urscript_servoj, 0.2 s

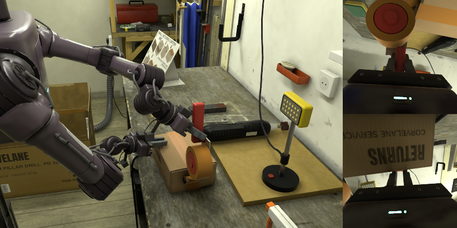R joints 32 0 -105 68 73 -41 36, 498 111 116, 97 15 -21, -15 99 0, 15. L joints 65 10 -78 94 -61 -71 143, 557 -87 257, 78 -11 -62, 5 99 -11, 22. Torso joints 931. Base. Camera 191 -799 765, 31 82 -48, 94 -34 1
servoj([0.5666, 0.0036, -1.8339, 1.1922, 1.2659, -0.7195, 0.6352]) # right
rq_move(220) # right
servoj([1.1332, 0.1809, -1.3598, 1.6443, -1.0702, -1.2378, 2.4930]) # left
rq_move(204) # left
set_torso([0.931])
set_base([0.000, 0.000, 0.0000])

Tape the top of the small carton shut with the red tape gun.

servoj([0.5605, 0.0114, -1.8248, 1.1887, 1.2231, -0.7422, 0.6504]) # right
servoj([1.1337, 0.2117, -1.3600, 1.6696, -1.0666, -1.2330, 2.4873]) # left
rq_move(253) # left
set_torso([0.930])
set_base([0.000, 0.000, 0.0004])
